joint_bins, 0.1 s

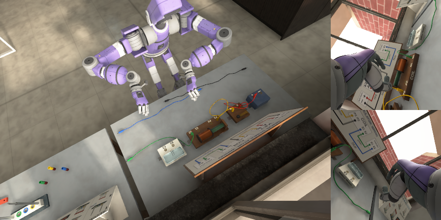R joints 147 84 -115 130 24 -61 53, 547 -364 243, 50 -41 -77, 87 17 47, 13, tips 17 27 107, 17 67 108, 6 43 74, -10 40 66. L joints 121 26 -107 118 4 -78 67, 581 -14 161, 71 20 -68, -63 62 -48, 13, tips 17 -27 106, 17 -67 108, 6 -43 74, -10 -40 66. Torso joints 356. Base. Camera 1053 -364 1158, -45 12 -88, 46 88 -12

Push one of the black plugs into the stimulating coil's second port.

127 128 127 128 126 128 129 35 128 128 128 128 128 128 128 128 128 128 128 128 122 128 133 135 126 121 137 35 128 128 128 128 128 128 128 128 128 128 128 128 130 128 128 128
